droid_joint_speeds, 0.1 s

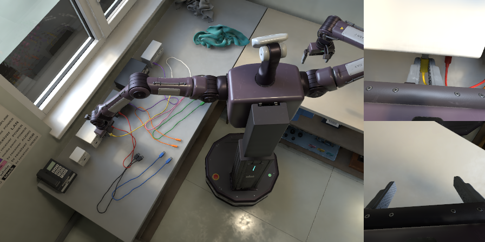R joints 2 120 4 135 -72 26 139, 329 -335 234, 0 0 -100, 0 100 0, 110. L joints 6 108 -99 64 6 42 -29, 45 789 46, 2 3 -100, 87 -50 0, 14. Torso joints 707. Base. Camera -613 257 1561, 43 7 -90, -1 -100 -8

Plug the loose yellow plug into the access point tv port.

[0.00, 0.00, 0.00, 0.00, 0.00, 0.00, 0.00, 0.00, 0.01, -0.07, 0.01, -0.13, -0.01, 0.07, 0.01, 0.95, 0.000, 0.000, 0.000, 0.00]
